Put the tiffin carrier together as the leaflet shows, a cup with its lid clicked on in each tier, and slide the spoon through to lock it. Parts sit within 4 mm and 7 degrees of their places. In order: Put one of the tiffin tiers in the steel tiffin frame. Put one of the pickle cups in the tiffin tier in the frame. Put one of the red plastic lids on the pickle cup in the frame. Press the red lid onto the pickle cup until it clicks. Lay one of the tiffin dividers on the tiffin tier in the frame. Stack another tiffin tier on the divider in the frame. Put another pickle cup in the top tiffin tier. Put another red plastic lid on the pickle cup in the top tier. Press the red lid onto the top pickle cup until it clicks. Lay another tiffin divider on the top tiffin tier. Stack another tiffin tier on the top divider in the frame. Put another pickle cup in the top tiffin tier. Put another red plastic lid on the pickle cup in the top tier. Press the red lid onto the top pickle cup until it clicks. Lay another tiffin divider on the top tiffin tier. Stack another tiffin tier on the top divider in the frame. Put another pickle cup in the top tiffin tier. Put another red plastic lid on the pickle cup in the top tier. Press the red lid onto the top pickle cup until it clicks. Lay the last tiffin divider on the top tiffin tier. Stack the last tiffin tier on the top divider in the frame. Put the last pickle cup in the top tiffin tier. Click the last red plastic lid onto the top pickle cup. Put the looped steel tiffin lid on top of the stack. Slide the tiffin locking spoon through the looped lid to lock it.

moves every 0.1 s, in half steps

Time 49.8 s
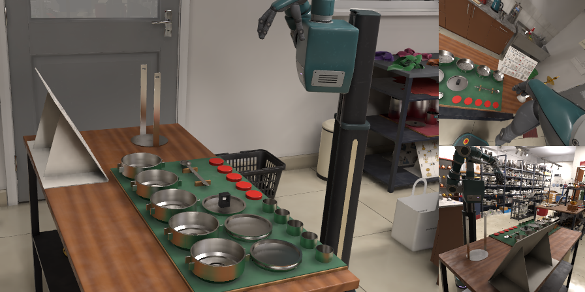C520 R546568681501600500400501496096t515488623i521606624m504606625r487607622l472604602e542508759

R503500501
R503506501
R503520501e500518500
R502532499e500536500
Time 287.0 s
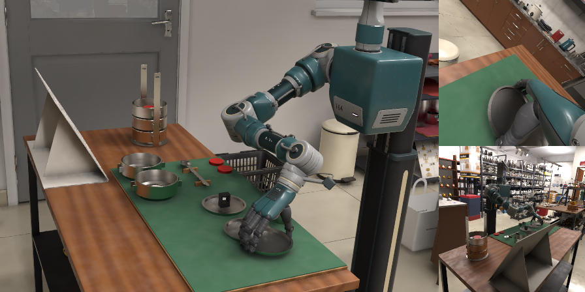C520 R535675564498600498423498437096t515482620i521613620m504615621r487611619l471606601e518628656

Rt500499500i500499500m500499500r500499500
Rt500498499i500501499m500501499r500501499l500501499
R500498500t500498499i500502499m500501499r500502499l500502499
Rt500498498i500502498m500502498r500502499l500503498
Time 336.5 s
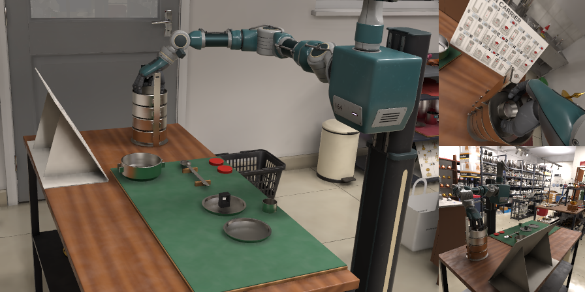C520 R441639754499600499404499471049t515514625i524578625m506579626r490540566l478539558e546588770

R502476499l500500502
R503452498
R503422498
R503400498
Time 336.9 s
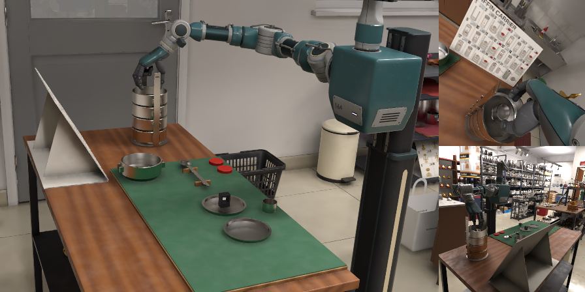C520 R441627754499600499404499471049t515514625i524578625m506579626r490541566l478539560e546587770

R503392498
R509396492500496500500t500498500i500503500m500503500
R525416476500490500500t500495500i500506500m500506500
R542440457502484499500
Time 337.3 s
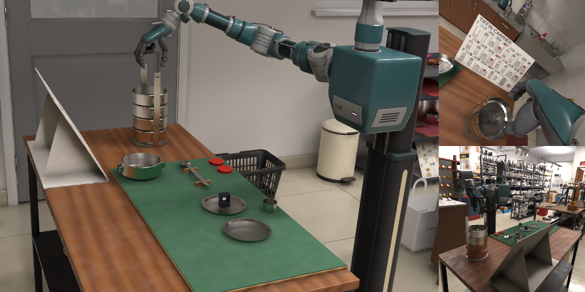C520 R444607750499600499406499466056t515511625i524583625m506583626r490541566l478539560e543588768

R561468439502476499500
R575488426500470500500
R581498420499466498500
R582504418499466498500
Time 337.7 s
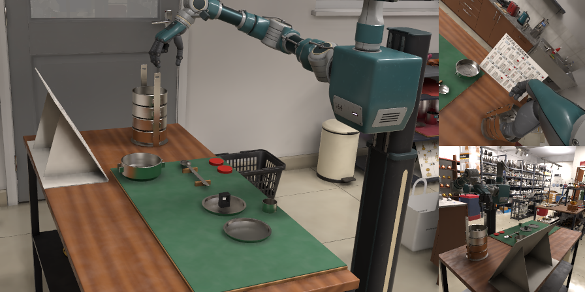C520 R459605735499600500416499446059t515510625i524584625m506585625r490541566l478539560e552582772

R580512419499466498500
R580522419499466498500e542484512
R577536422497468499500e538488510
R573548427497470499500
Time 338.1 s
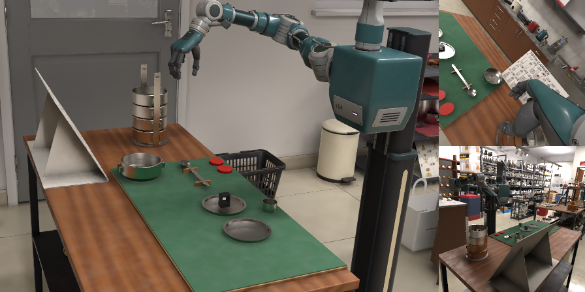C520 R476610719499600500430499428059t515510625i524584625m506585625r490541566l478539560e561578775

R570558429499472498500
R566564431499472498500
R564570435499472498500
R561574439497474499500
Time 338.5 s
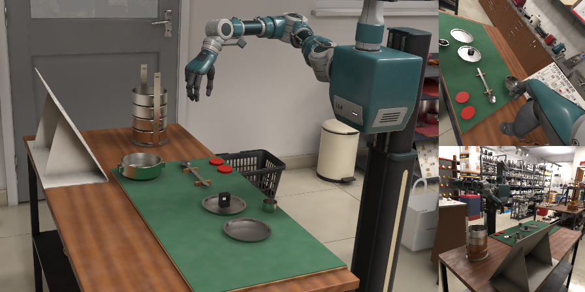C520 R489625705500600500446500416059t515510625i524584625m506585625r490541566l478539560e565576776

R560574440498476501500
R560574440500476500500
R560576440500476500500
R558576441499476498500
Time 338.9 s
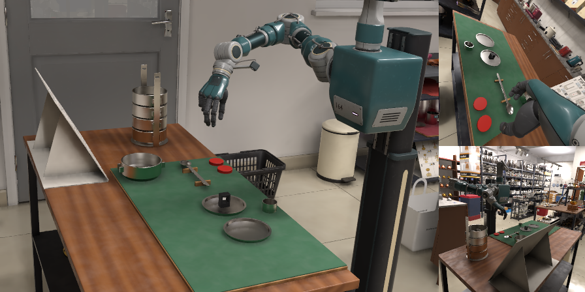C520 R501641693500600500462500408059t515510625i524584625m506585625r490541566l478539560e563577775

R551578449499478498500
R542578457500482500500
R531574470500488500500
R521570481498494501500
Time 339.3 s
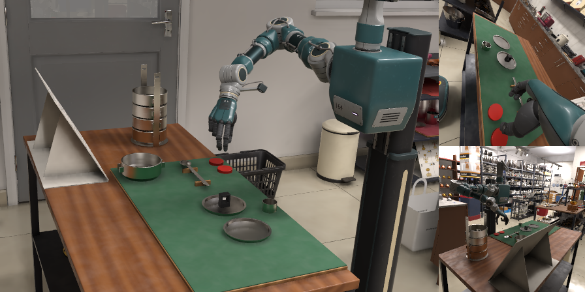C520 R509657685500600500473500404059t515510625i524584625m506585625r490541566l478539560e556581774

R510562489498496501500
R506552494
R503534498
R503518498
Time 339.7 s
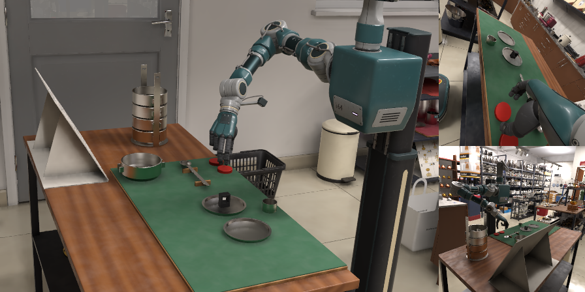C520 R510667685500600499474500403059t515510625i524584625m506585625r490541566l478539560e552584772

hold
hold
hold
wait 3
R501512497
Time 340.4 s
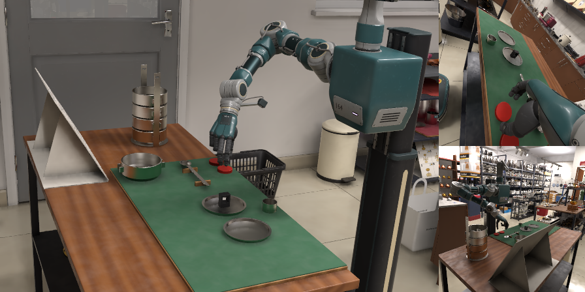C520 R510667685500600499474499403059t515510625i524584625m506585625r490541566l478539560e551585772

R498526497
R501532497
R501528497
R503524498
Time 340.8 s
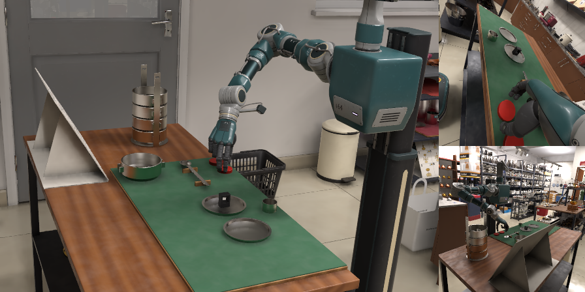C520 R509673684500600499474500403059t515510625i524584625m506585625r490541566l478539560e549587771

R503522498
R503514498
hold
Rt500507500i500494500m500495500
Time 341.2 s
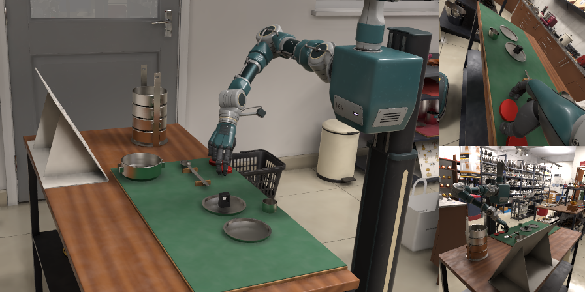C520 R509676684500600499474499403059t515509625i524584625m506584625r490541566l478539560e548588771

Rt500512500i500489500m500489500
Rt500506500i500498500m500498500l501500499
Rt501513499i499497500m500496500r500500498l501500498
Rt501520497i499493499m500495498r500500497l501500497
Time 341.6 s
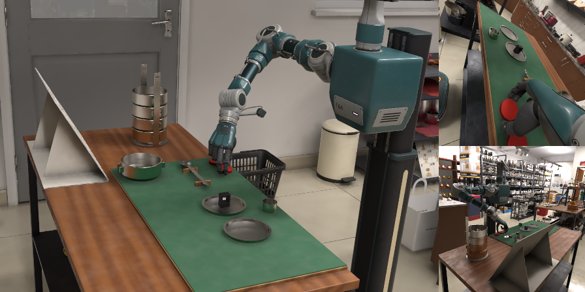C520 R509676684500600500474499403049t515515624i524580625m506578625r490541565l479539558e548588771

Rt501520497m500493498
Rt501517497i499490499m500492498r500500497l500500497
Rm500491498r500500497
Rl500500498
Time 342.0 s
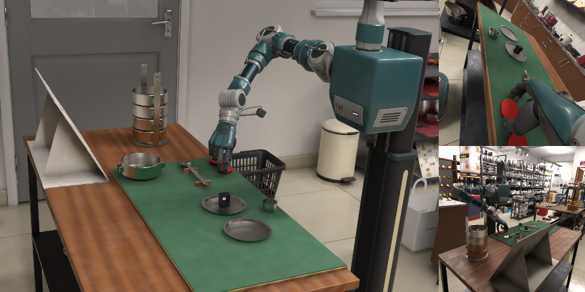C520 R509676684500600499474499403042t515519624i523577625m506577624r491540561l479539555e548588771

Rt501516497i500492499r500500497l501501498
hold
R502494499t500517497i499492499m500491499r500501497l500501498
R502474499
R500442500
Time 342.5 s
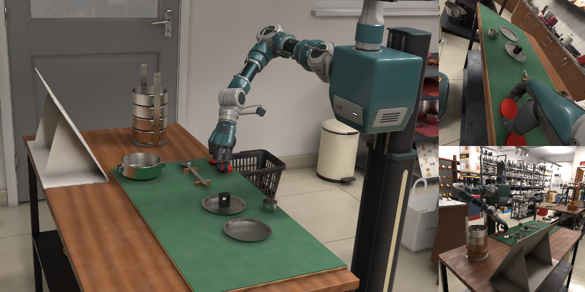C520 R509674684500600500474500404042t515519624i524576625m506577625r491541558l479541552e549587771

R498412504501502502500r499501499l500501499
R487398514501506502500
R476400526500512500500e549470516
R464406537499516498500m500490497r500501499
